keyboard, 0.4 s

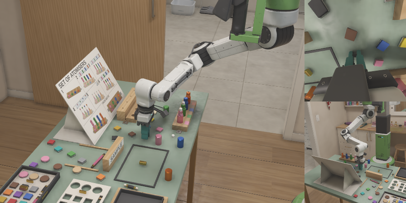R -12 989 1458, 0 100 0, 26 0 97, 12. Base. Camera 1804, 1 49 87, 100 -2 0

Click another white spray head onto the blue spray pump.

> d17 r31 w20 x12
